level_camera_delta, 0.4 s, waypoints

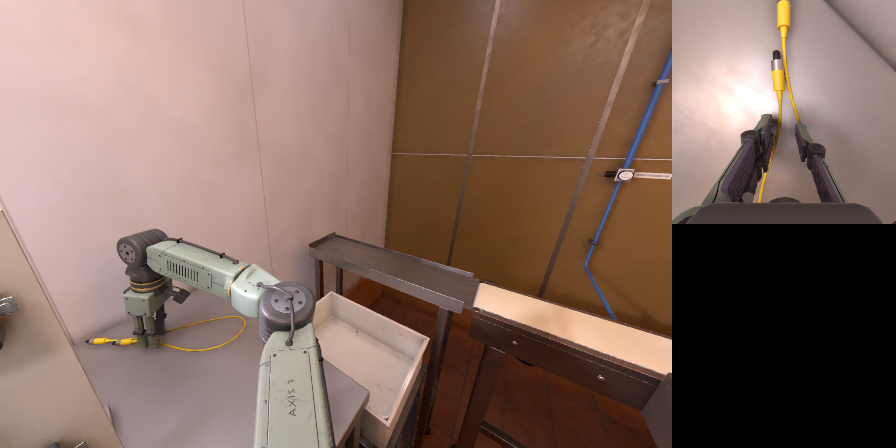R -460 452 444, -17 99 -1, -5 0 100, 29. Base. Head -22 19. Camera 1354, 0 33 94, 100 0 0

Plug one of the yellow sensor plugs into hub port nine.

R490502500500500500500 B500500500
